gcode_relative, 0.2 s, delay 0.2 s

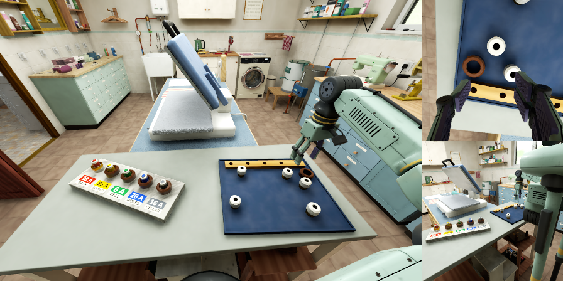R 652 -348 120, -1 1 -100, -22 98 1, 65. Base. Camera 243 0 504, 80 -1 -60, -1 -100 0

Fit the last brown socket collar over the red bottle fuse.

G91 G1 X0.2 Y-6.3 Z-16.4 A0.0 B0.0 C-0.2 S65.0
